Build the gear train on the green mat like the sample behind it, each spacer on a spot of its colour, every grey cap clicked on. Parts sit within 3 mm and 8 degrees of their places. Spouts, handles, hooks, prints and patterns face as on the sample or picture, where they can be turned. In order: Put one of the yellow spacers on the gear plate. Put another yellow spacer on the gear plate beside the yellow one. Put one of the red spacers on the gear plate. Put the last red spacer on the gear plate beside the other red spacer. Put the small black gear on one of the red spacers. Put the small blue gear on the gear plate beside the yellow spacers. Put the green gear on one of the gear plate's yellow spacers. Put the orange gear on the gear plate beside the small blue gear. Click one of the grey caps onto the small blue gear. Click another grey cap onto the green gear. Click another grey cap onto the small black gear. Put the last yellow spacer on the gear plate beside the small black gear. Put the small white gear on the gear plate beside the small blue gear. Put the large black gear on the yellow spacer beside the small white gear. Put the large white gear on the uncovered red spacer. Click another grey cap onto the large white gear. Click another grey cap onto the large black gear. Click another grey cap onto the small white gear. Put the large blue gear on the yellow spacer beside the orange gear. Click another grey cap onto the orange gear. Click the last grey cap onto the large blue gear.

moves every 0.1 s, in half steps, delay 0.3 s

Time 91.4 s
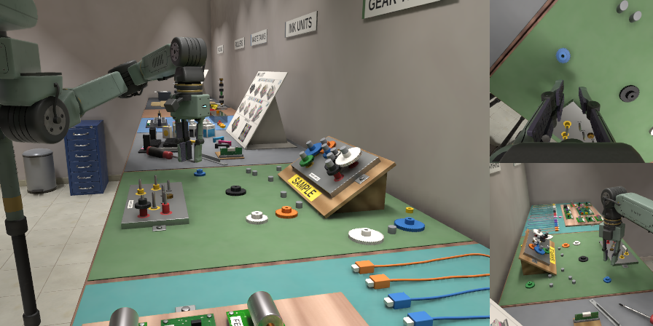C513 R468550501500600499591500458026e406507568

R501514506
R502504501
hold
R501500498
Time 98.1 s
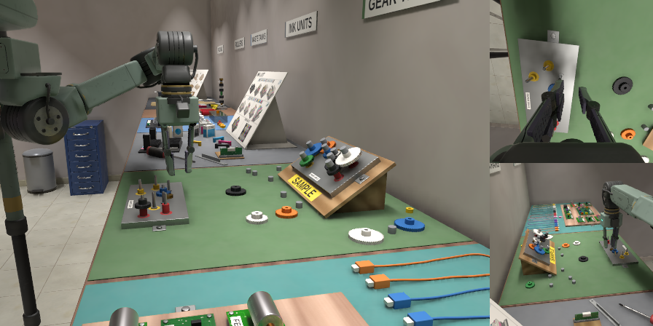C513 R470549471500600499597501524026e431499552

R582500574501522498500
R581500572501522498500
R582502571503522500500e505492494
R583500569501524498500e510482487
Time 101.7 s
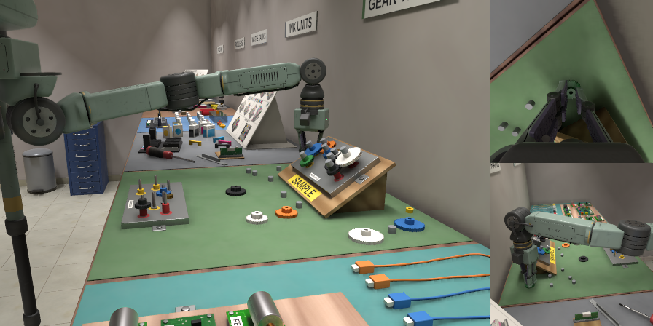C513 R545561522500600500592500461013e456512529

R496454499
R470442490
R437448480
R412464470
R400480466
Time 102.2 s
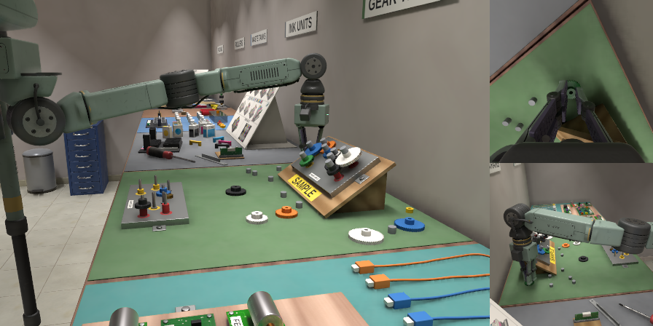C513 R544555522500600500592500461013e454509530

R395492459
R396494455
R398492449
R400492446
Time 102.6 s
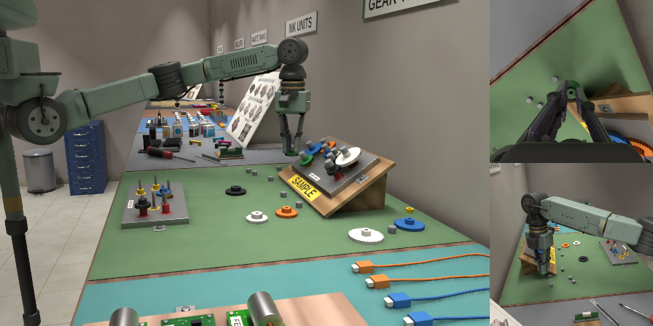C513 R524549515501600501592499461013e440505546

R401492441
R405492439
R405492437
R408492436
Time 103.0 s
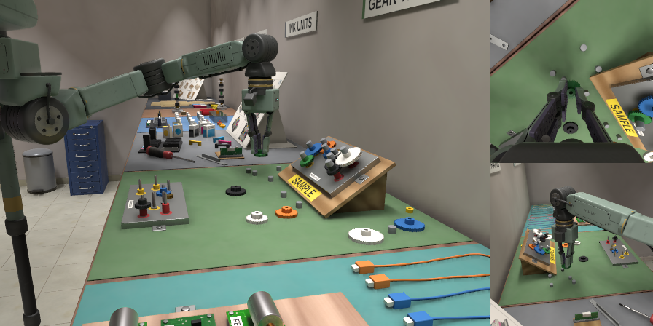C513 R505547505501600501592499461013e430503555

R407494433
R407492433
R409492432
R410492433
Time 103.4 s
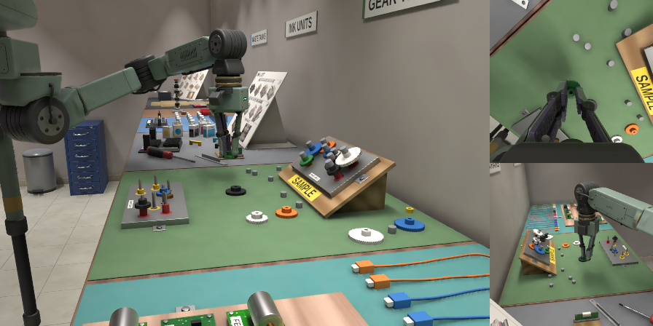C513 R486545492501600500592499461013e424500557

R410494433
R410492433
R409492432
R410496433
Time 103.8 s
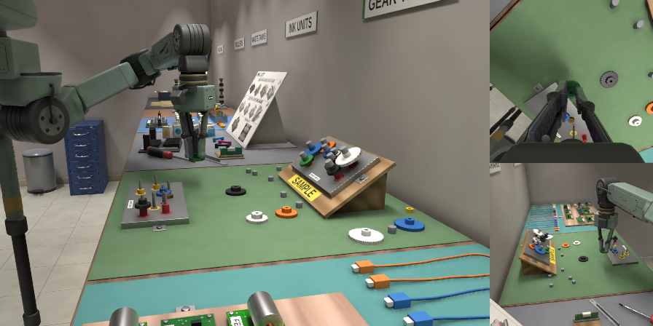C513 R467544479501600500592499461013e423496556

R426506445e523490480
R443516459e538520484
R470520477e532528492
R489520491e517520498
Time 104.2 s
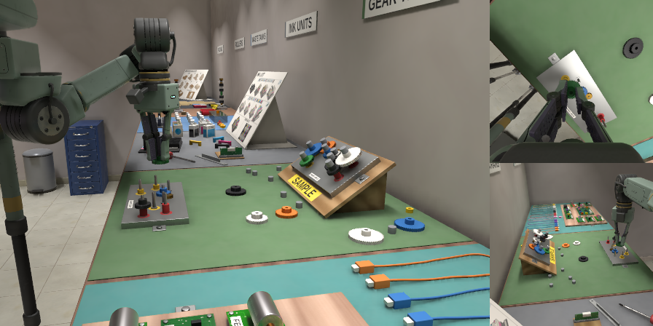C513 R447543465501600501592499461013e426491552

R498512499
hold
hold
hold
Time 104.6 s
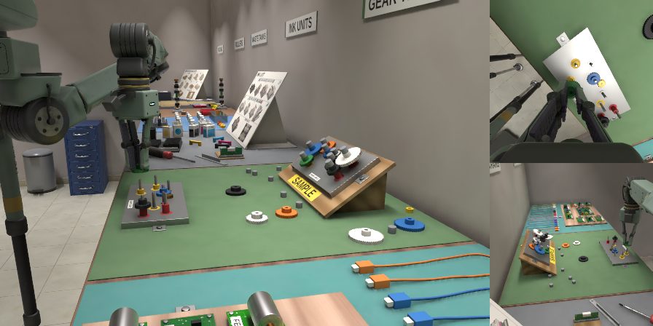C513 R443547462500600500592500461013e430495551

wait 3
R498514499
R498526499
R498534499
R500534500
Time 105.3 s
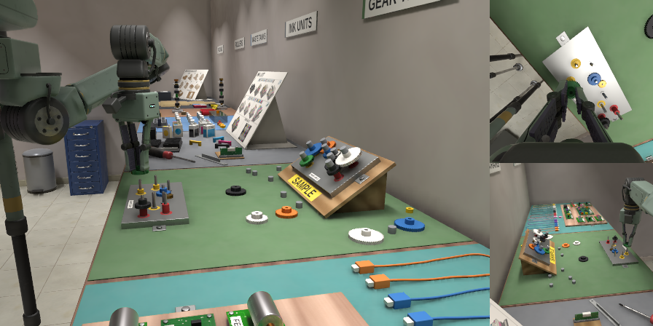C513 R443548462500600500592500461013e430495551

R500530500
R500522500
R500514500
hold
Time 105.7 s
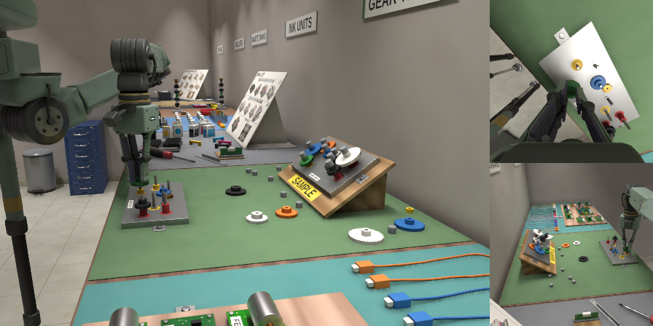C513 R443554462500600500592500461013e431498551

hold
R500502500500500500510
R500502500500500500507
hold
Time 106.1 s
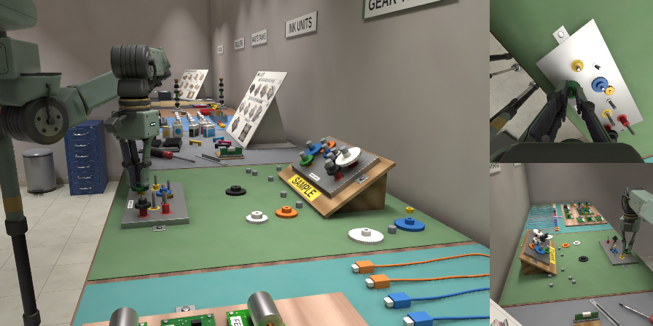C513 R443556462500600500592500461013e432498551

hold
hold
hold
R500476500
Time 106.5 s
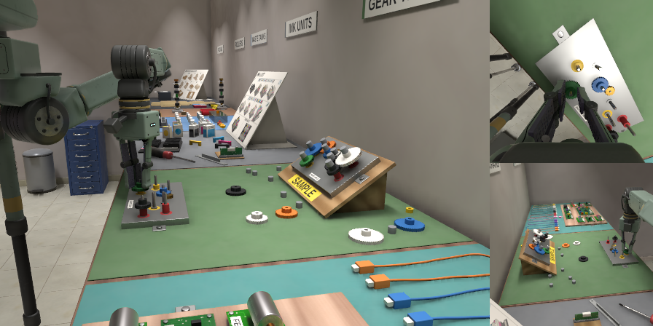C513 R443556462500600500592500461020e432498551

R508456499500500500509
R543456487
R580470476
R600488469
R607498466
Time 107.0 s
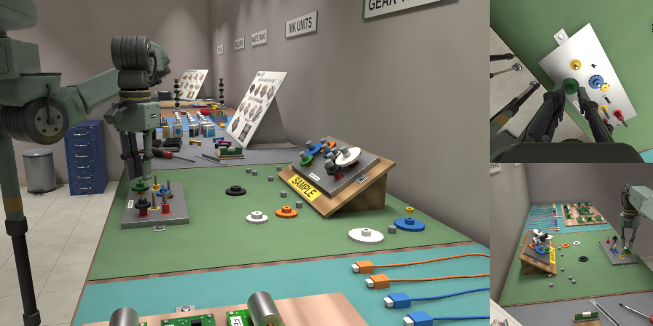C513 R446549461500600500592500461027e432496550

R607504466
R610506466
R608506468
R608506468
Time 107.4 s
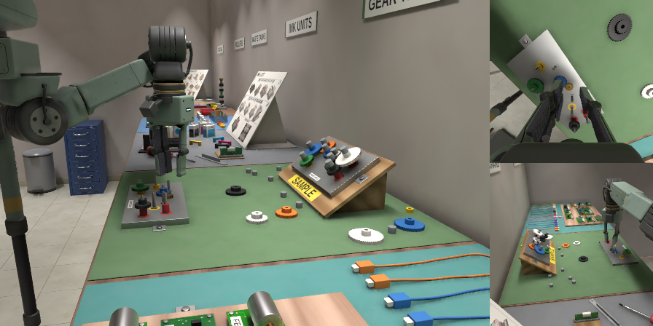C513 R470548453499600500592501461029e443496540

R607506466
R608506465
R611506464
R610508466
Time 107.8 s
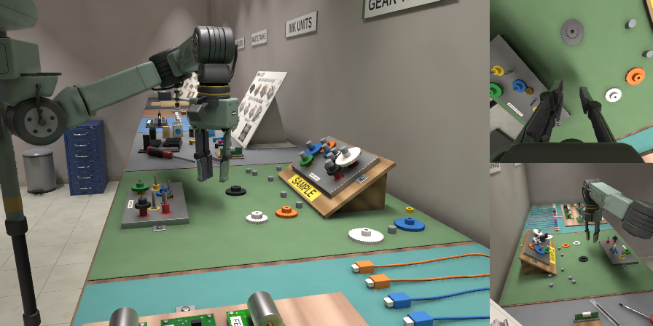C513 R493549446499600500592501461029e452498528

R600510469
R590514471
R562522482
R529524492
